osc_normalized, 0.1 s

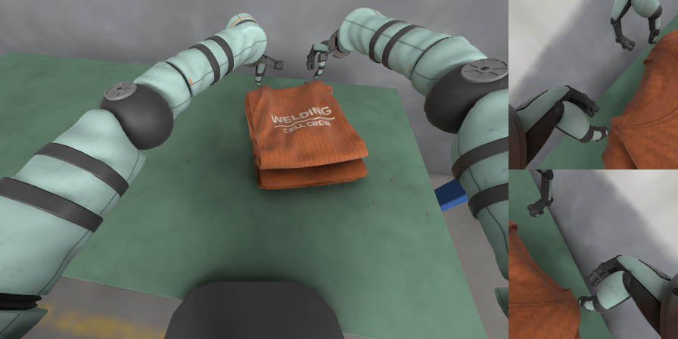R 796 -193 104, 13 4 -99, 95 29 14, 29, tips 12 18 104, 17 60 105, 4 60 105. L 763 -19 103, 14 -3 -99, -97 20 -14, 29, tips 12 -19 105, 18 -60 105, 4 -60 106. Base. Head 0 45. Camera 190 -1 469, 53 0 -85, 0 -100 0

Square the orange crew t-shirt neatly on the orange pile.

[-0.015, -0.006, 0.040, 0.000, 0.001, -0.005, 0.25, 0.000, 0.000, 0.000, 0.000, 0.000, 0.000, 0.000, 0.000, 0.000, -0.009, 0.008, 0.041, 0.000, 0.000, 0.000, 0.25, -0.001, 0.007, 0.000, 0.000, 0.000, 0.000, 0.000, 0.000, 0.000, 0.000, 0.000, 0.000, 0.000, 0.000]
